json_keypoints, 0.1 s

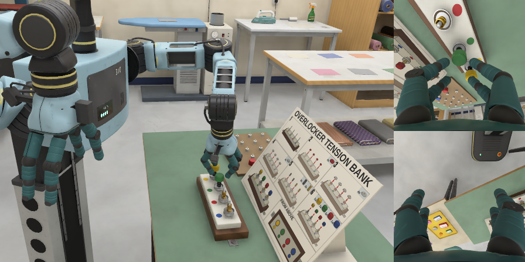R 260 -398 348, 0 0 -100, 0 100 0, 112, tips 19 -66 131, 19 66 131, -19 66 131, -19 -66 131. L 421 79 109, 1 25 -97, -100 2 0, 32, tips 19 24 131, 19 -24 131, -19 -23 131, -19 24 131. Base. Camera 578 -807 660, -23 87 -44, 96 28 5
{"right": {"points": [260.0, -398.3, 468.0, 259.9, -464.0, 347.9, 259.7, -332.3, 348.1], "thumb": [18.6, -65.8, 131.2], "index": [18.6, 65.7, 131.2], "middle": [-18.6, 65.7, 131.2], "ring": [-18.6, -65.7, 131.2]}, "left": {"points": [420.4, 48.7, 225.5, 395.4, 79.6, 109.4, 446.9, 78.5, 109.5], "thumb": [18.7, 23.9, 130.9], "index": [18.6, -23.8, 131.2], "middle": [-18.6, -23.3, 130.5], "ring": [-18.6, 23.9, 130.7]}, "base": [0.0, 0.0, 0.000]}

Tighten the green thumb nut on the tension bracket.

{"right": {"points": [259.8, -398.2, 468.0, 259.8, -463.8, 347.9, 259.6, -332.1, 348.2]}, "left": {"points": [429.7, 50.6, 224.8, 390.3, 58.7, 108.9, 429.8, 91.6, 109.2], "thumb": [18.7, 24.6, 130.9], "index": [18.6, -23.7, 131.2], "middle": [-18.6, -22.8, 130.6], "ring": [-18.6, 24.0, 130.7]}, "base": [-0.1, 0.1, 0.000]}
